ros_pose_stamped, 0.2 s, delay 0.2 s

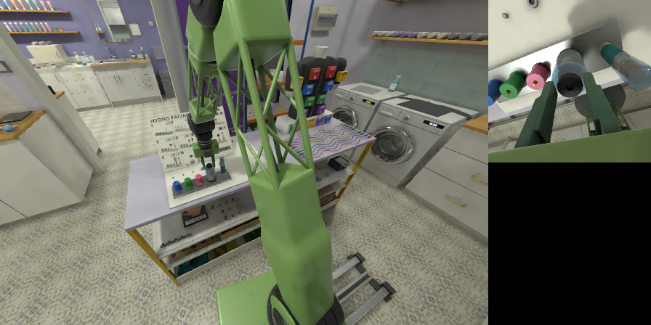R 653 175 958, 0 0 -100, 7 -100 0, 36. Base. Head -16 40. Camera 22 172 1495, 74 -21 -64, -27 -96 0
pose: {position: {x: 0.6527, y: 0.1752, z: 0.9583}, orientation: {x: -0.999, y: -0.037, z: -0.002, w: 0.001}}
gripper: {position: 0.0364}
base: {forward: 0.0000, left: 0.0000, turn_left: 0.000}
head: {pan: -0.273, tilt: 0.697}

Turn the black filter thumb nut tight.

pose: {position: {x: 0.6528, y: 0.1749, z: 0.9581}, orientation: {x: -0.935, y: -0.354, z: -0.002, w: 0.002}}
base: {forward: 0.0000, left: -0.0001, turn_left: 0.000}
head: {pan: -0.274, tilt: 0.697}
